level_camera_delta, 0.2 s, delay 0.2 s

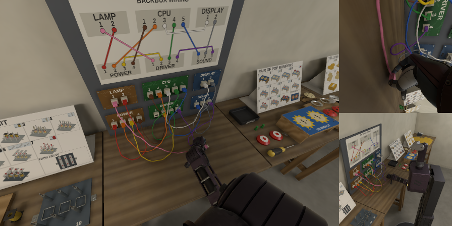R 186 651 422, 66 72 22, -28 -3 96, 6, tips 12 26 104, 16 52 105, 6 36 54, -8 33 50, -18 33 45. Base. Head -37 43. Camera 1528, 0 68 73, 100 0 0

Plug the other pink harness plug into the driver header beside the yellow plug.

R500438506501473499494t504523491i501478490m500500499r500501498l500501499 B500500500
